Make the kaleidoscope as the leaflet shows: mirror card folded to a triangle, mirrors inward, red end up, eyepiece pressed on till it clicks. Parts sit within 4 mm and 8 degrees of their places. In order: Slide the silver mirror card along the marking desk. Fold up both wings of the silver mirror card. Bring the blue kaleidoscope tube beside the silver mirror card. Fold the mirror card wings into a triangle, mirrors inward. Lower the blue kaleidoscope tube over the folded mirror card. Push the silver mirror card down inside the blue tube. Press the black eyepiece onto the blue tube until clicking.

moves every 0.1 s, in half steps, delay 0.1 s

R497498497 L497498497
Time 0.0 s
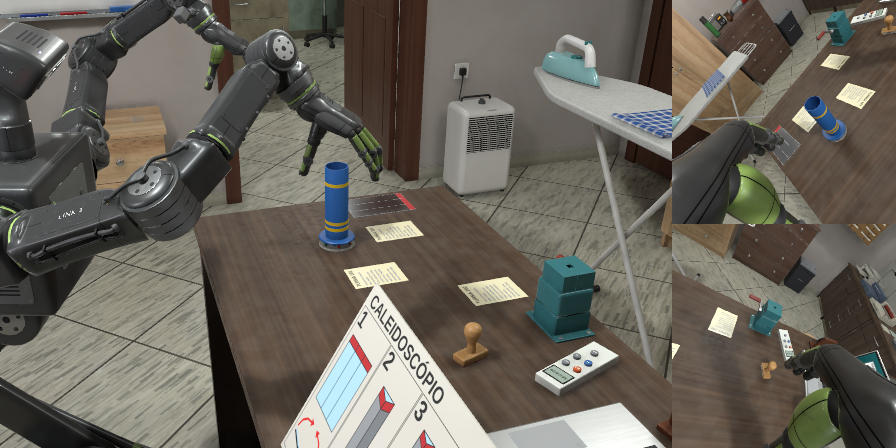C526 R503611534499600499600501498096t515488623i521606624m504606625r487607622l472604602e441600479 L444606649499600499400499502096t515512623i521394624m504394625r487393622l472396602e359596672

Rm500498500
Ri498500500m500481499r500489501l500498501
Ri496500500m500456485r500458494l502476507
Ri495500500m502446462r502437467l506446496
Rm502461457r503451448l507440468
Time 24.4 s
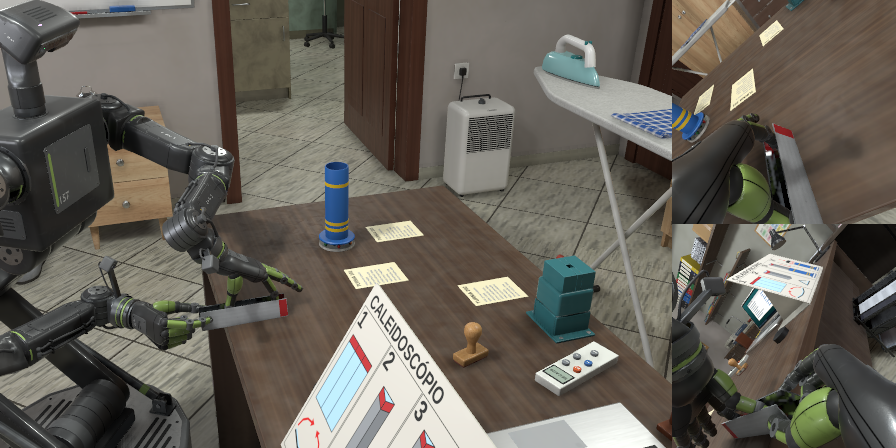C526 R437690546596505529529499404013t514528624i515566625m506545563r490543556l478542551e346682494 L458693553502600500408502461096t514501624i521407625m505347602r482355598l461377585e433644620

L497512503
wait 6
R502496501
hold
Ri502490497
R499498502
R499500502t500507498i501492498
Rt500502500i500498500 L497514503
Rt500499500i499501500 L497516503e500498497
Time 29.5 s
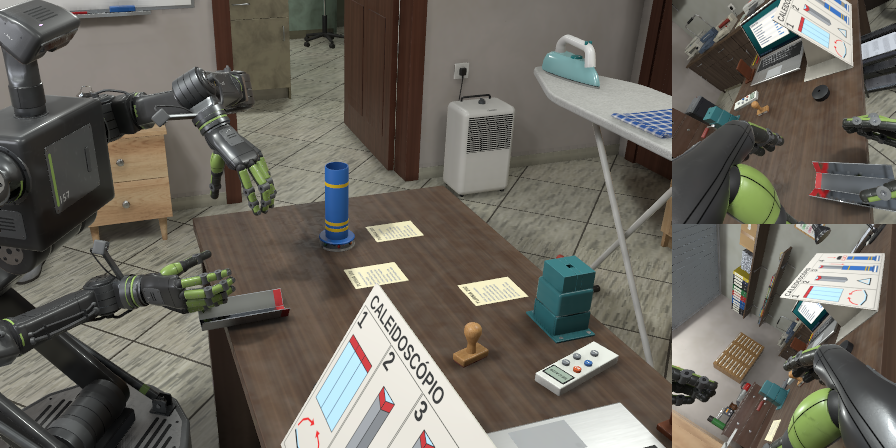C526 R447661545584481551550491414096t515492624i521603625m504603626r487603621l472602604e347668485 L453635562501600500425500566096t515512623i521395625m504394625r487393622l472398604e442610651

R578470585490466502500 L491422518500554500500
R584466580494466501500 L491422518502556501500
R588466576497466500500 L492434517502546501500
R592466577500466500500 L493448512500536500500
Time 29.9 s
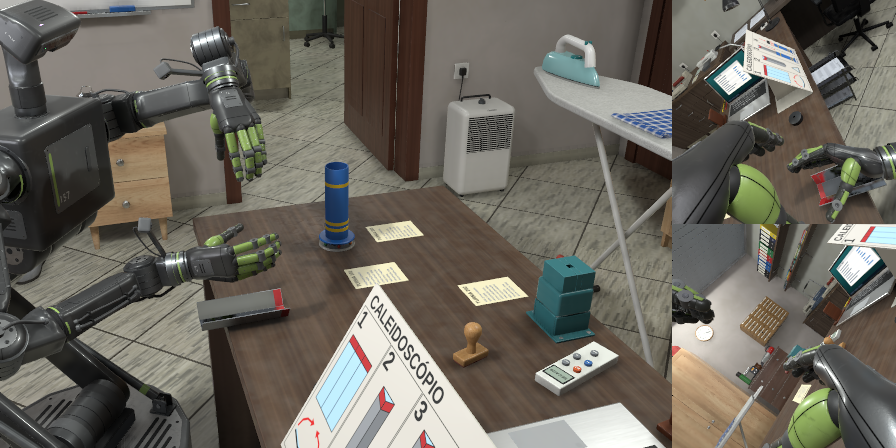C526 R464654564568485572571487430096t515492624i521603625m504603626r487603621l472602604e364669490 L452618565500600500457500590096t515512623i521395625m504394625r487393622l472398604e442607654

R590472580500466503500 L497470507500520500500
R587480583500466503500 L496488505
R581496591499468507500 L497498503500502500500
R570514598496470512500
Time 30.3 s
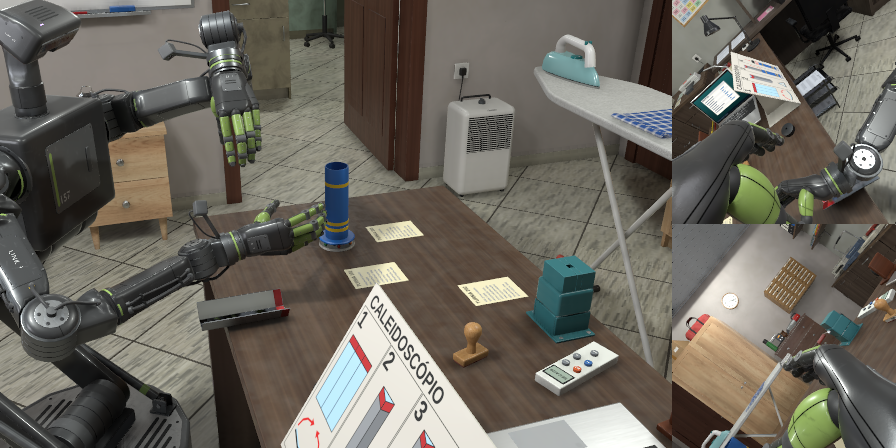C526 R484649582547485587586488451096t515492624i521603625m504603626r487603621l472602604e383666501 L451613567500600500469500595096t515512623i521395625m504394625r487393622l472398604e441605653

R551530603493472515500
R534546604488474518500
R520550590486480517500
R511542566488486511500
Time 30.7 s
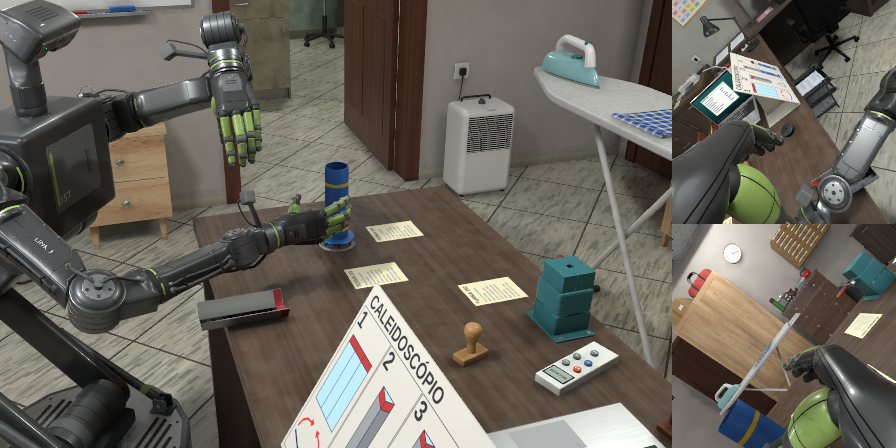C526 R494657604529495596596496471096t515492624i521603625m504603626r487603621l472602604e398663516 L451614567500600500470500595096t515512623i521395625m504394625r487393622l472398604e441606654

R504528539494492508500
R499510514496498505500
hold
hold
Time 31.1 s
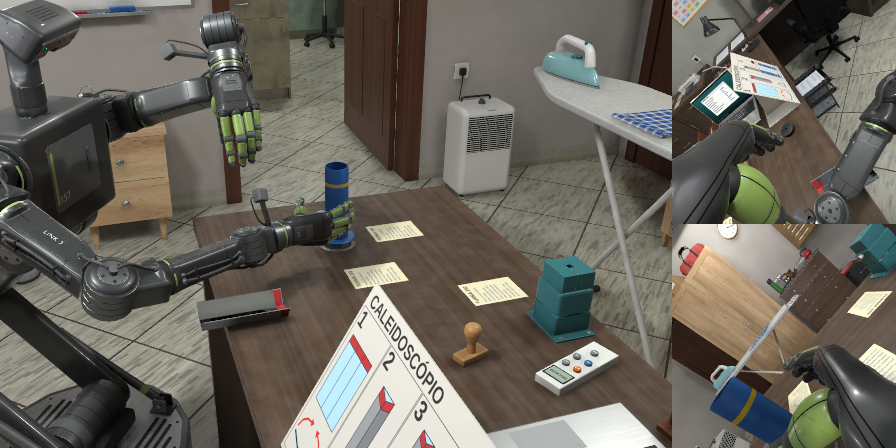C526 R495662611524500597597500476096t515492624i521603625m504603626r487603621l472602604e402661522 L451614567500600500470500595096t515512623i521395625m504394625r487393622l472398604e441606654

hold
L497498500
hold
R497498503
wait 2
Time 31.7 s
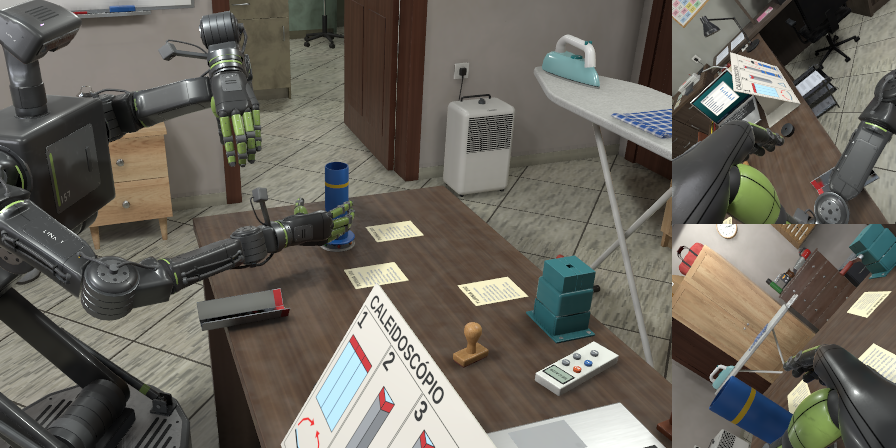C526 R495662611524500597597500476096t515492624i521603625m504603626r487603621l472602604e402660521 L451614567500600500470500595096t515512623i521395625m504394625r487393622l472398604e441606654

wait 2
Lr500504501
Li501499500m501500500r500523499l501510504
Li502499500m502500500r501557481l504540502
Li502499500m502500500r502558455l506559478
Lr503535451l505546454
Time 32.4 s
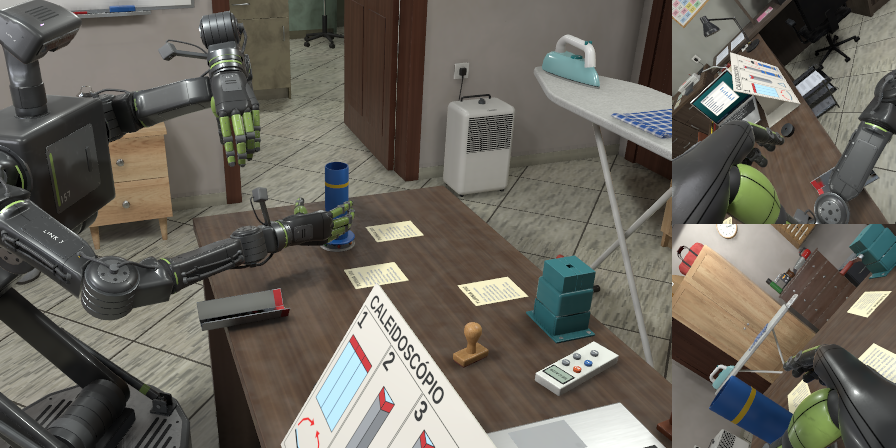C526 R495662611524500597597500476096t515492624i521603625m504603626r487603621l472602604e403660522 L451614567500600500470500595096t515512623i522395624m505394625r487425619l474416610e441606654

Lm501500500l502518457
Ll501502480
Ll501500496
Lr500500498l501500498
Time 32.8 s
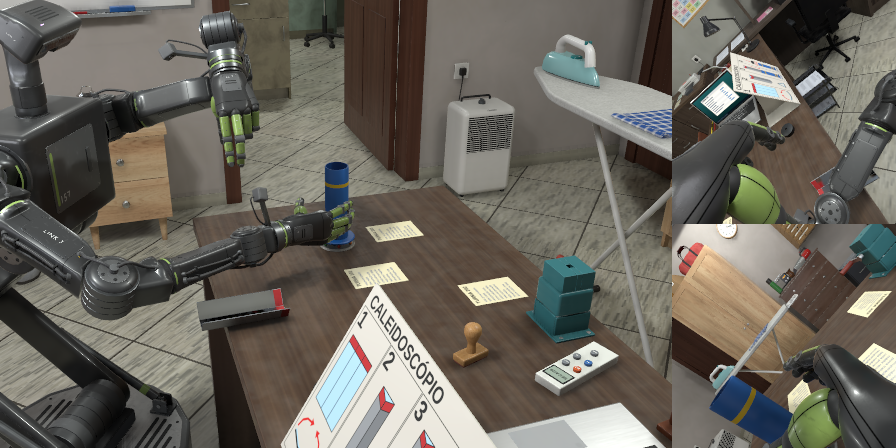C526 R495662611524500597597500476096t515492624i521603625m504603626r487603621l472602604e403660522 L451613567500600500470500595096t515512623i523394624m506394625r490460570l479462563e441606654

Lr500500498
Lr500500498
Lr500500498
Ll500499499
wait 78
R502498510t500511501i500489501m500491500r500490500l500493504
R507498521t500513501i500487501m500489500r500488500l500491504
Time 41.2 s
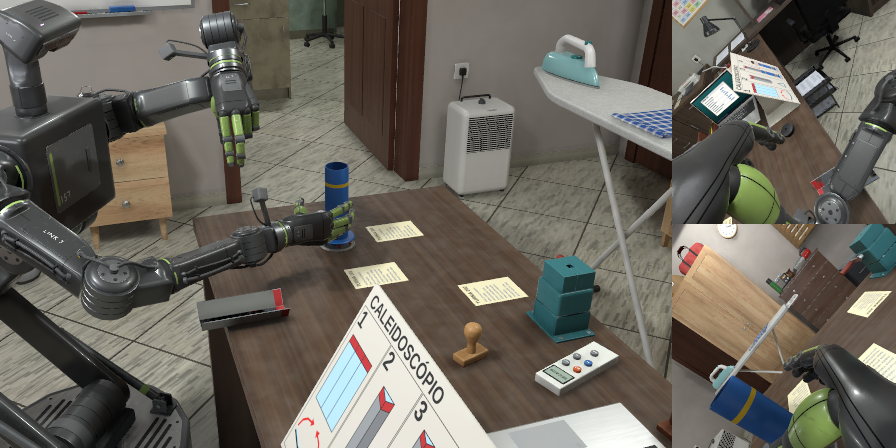C526 R495662611524500597597500476096t515492624i521603625m504603626r487603621l472602604e403660522 L451614567500600500470500595096t515512623i523394624m506394625r490460567l479461560e441606654

R511498534t500507500i500490500m500489500r500495500l501492504
R516498541t500507500i500498500m500499500r500497500l501497501
R515498545t500501500i500499500m500497500r500497500l500498501
R514500547t500511500i500495500m500496500
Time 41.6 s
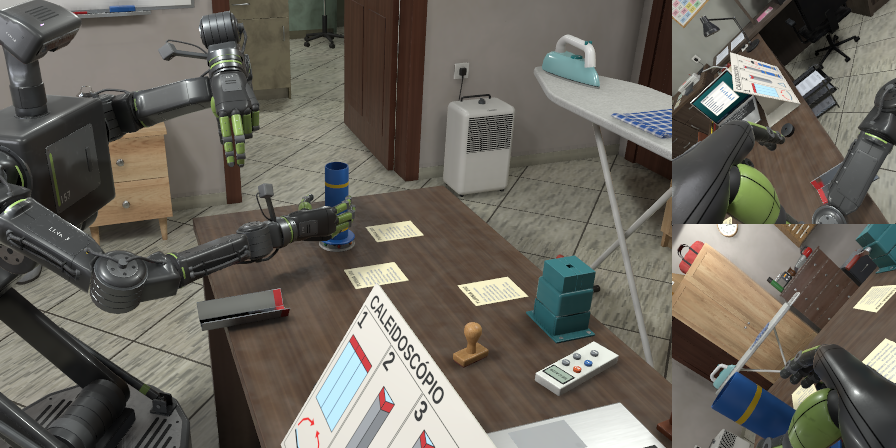C526 R497662618524500597597500476072t515504625i521590626m504591626r487593622l473592608e405660528 L451614567500600500470500595096t515512623i523394624m506394625r490460567l479461560e441606653

R512500546t500499500i500499500m500498500
R511498544t500510500i500496500m500497500
R507496536t500495500i500502500m500501500
R503498525t500495499
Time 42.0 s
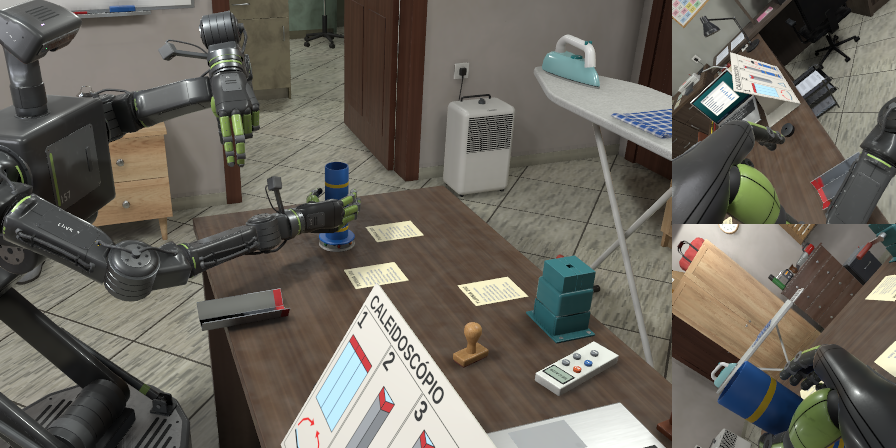C526 R501662628524500597597500476064t515509625i521587626m504589626r487590622l472591608e408661539 L451614567500600500470500595096t515512623i523394624m506394625r490460567l479461560e441606653

R502498514
hold
Rt500499500
hold
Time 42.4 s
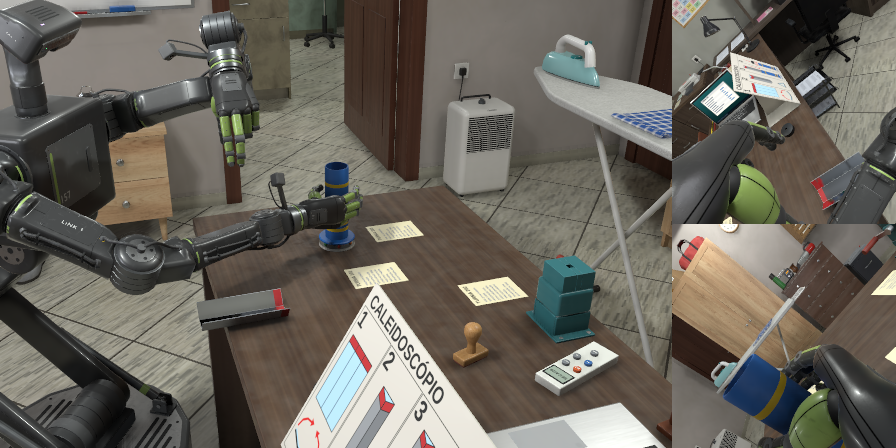C526 R502663632524500597597500476070t515504624i521589626m504589626r487590622l472591608e408661544 L451613567500600500470500595096t515512623i523394624m506394625r490460567l479461560e441606653

hold
hold
R497496497
R497494497
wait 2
